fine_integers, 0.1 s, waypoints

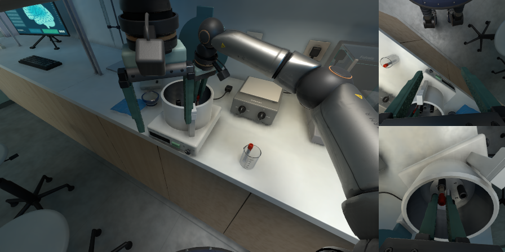R 593 -178 177, 20 6 -98, -31 95 0, 15. L 346 -32 307, 0 0 -100, 0 100 0, 80. Camera 118 -21 514, 69 -18 -70, -26 -97 0
59332,-17813,17698,-4631,28931,470,1512,34589,-3213,30678,-9,31411,-4,8000

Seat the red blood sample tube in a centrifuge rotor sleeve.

59337,-17828,17551,-4646,28955,463,3212,34618,-3219,30670,-9,31415,-2,8000
